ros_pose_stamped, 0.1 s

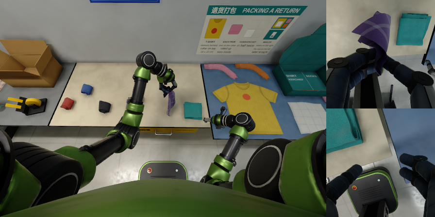R 402 -311 890, 28 0 -96, -26 -96 -8, 55, tips 0 -36 145, 12 36 147, -12 36 147. L 543 -35 1050, -1 -18 -98, -8 -98 18, 0, tips 0 6 144, 12 -6 144, -12 -7 143. Base. Head 0 62. Camera 98 -1 1665, 47 0 -88, 0 -100 0
right_pose: {position: {x: 0.4023, y: -0.3113, z: 0.8904}, orientation: {x: -0.981, y: 0.133, z: -0.138, w: 0.020}}
right_gripper: {position: 0.0552}
right_thumb: {thumb_x: 0.0000, thumb_y: -0.0364, thumb_z: 0.1451}
right_index: {index_x: 0.0115, index_y: 0.0359, index_z: 0.1470}
right_middle: {middle_x: -0.0115, middle_y: 0.0359, middle_z: 0.1467}
left_pose: {position: {x: 0.5429, y: -0.0352, z: 1.0500}, orientation: {x: 0.995, y: -0.041, z: -0.002, w: 0.092}}
left_gripper: {position: 0.0000}
left_thumb: {thumb_x: 0.0000, thumb_y: 0.0057, thumb_z: 0.1435}
left_index: {index_x: 0.0115, index_y: -0.0061, index_z: 0.1444}
left_middle: {middle_x: -0.0115, middle_y: -0.0067, middle_z: 0.1431}
base: {forward: 0.0000, left: 0.0000, turn_left: 0.000}
head: {pan: 0.000, tilt: 1.084}

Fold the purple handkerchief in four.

right_pose: {position: {x: 0.4023, y: -0.3114, z: 0.8904}, orientation: {x: -0.981, y: 0.133, z: -0.138, w: 0.019}}
right_gripper: {position: 0.0549}
right_thumb: {thumb_x: 0.0000, thumb_y: -0.0362, thumb_z: 0.1451}
right_index: {index_x: 0.0115, index_y: 0.0358, index_z: 0.1470}
right_middle: {middle_x: -0.0115, middle_y: 0.0355, middle_z: 0.1467}
left_pose: {position: {x: 0.5450, y: -0.0175, z: 1.0381}, orientation: {x: 0.992, y: -0.032, z: -0.003, w: 0.119}}
left_thumb: {thumb_x: 0.0000, thumb_y: -0.0001, thumb_z: 0.1407}
left_index: {index_x: 0.0115, index_y: 0.0019, index_z: 0.1404}
left_middle: {middle_x: -0.0115, middle_y: 0.0014, middle_z: 0.1395}
base: {forward: 0.0000, left: 0.0001, turn_left: 0.000}
head: {pan: 0.003, tilt: 1.083}
